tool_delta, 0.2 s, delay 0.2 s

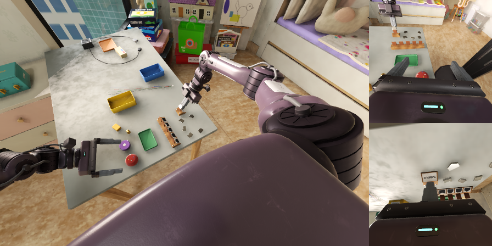R -11 660 503, -49 82 -29, 50 -2 -87, 0. L -252 554 190, 86 46 22, 27 -4 -96, 110. Camera 700, 0 86 52, 100 0 0

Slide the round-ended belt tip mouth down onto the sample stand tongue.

R497501497500525500500 L500500500500500500500
